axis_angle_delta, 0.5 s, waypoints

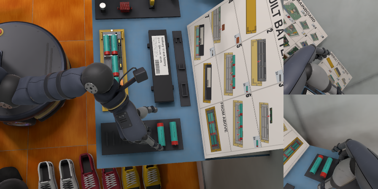R 632 -419 57, 64 3 -77, 9 -100 3, 62, tips 15 -6 124, 15 100 126, 7 44 75, -10 40 66, -22 39 60. L 503 59 348, 46 -89 7, -89 -46 3, 96, tips 15 12 123, 21 -106 124, 4 -106 125, -13 -107 122, -28 -104 102. Base. Camera 538 -544 808, 7 28 -96, 100 -3 7

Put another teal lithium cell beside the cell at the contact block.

right position: 0.4 -1.1 -1.0; rotation: 0.54 -0.40 -0.74 3.5; gripper: 6.2; thumb: 0.0 0.0 0.0; middle: 0.0 0.0 0.0; ring: 0.0 0.1 0.0; little: 0.0 0.0 0.0
left position: 0.0 0.0 0.0
base: 0.0 0.0 0.0
